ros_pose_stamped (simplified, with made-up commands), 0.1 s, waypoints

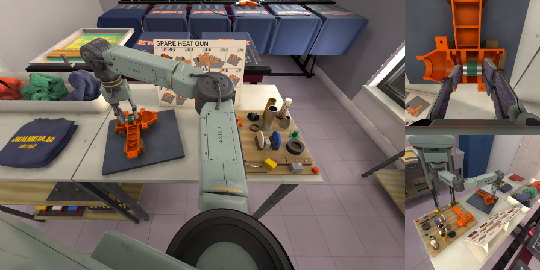R 576 476 87, 0 0 -100, -57 82 0, 42. Base. Head 20 50. Camera 228 26 536, 60 22 -77, 34 -94 0
pose: {position: {x: 0.5762, y: 0.4758, z: 0.0866}, orientation: {x: 0.299, y: -0.954, z: 0.001, w: 0.000}}
gripper: {position: 0.0421}
base: {forward: 0.0000, left: 0.0000, turn_left: 0.000}
head: {pan: 0.348, tilt: 0.873}

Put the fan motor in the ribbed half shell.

pose: {position: {x: 0.5762, y: 0.4758, z: 0.0866}, orientation: {x: 0.298, y: -0.954, z: 0.001, w: 0.000}}
gripper: {position: 0.0476}
base: {forward: -0.0001, left: -0.0001, turn_left: 0.000}
head: {pan: 0.360, tilt: 0.868}
